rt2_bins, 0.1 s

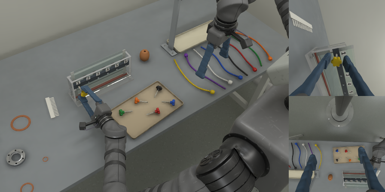R 327 -94 377, 0 0 -100, -6 100 0, 124. L 714 192 96, 99 -14 0, -5 -36 93, 37. Camera -41 622 1118, 44 -46 -77, -69 -72 5

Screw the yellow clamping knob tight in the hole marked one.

0 128 128 128 128 128 128 0 128 128 128 129 128 128 214
